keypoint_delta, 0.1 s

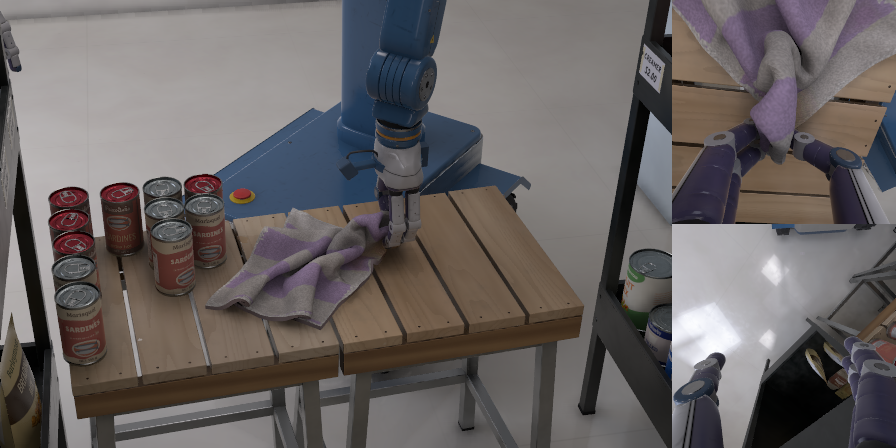R -514 676 1488, 0 100 0, 83 0 -56, 126, tips 0 -75 146, 12 74 147, -12 74 147. L 89 844 1282, -1 100 2, -31 -2 95, 0, tips 0 5 141, 12 -13 146, -12 -8 144. Camera 1358, 1 54 84, 100 -1 0

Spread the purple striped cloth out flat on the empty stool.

R500500500500500500500500500 L545499508501500501504500502t500479487i500525488m500520490
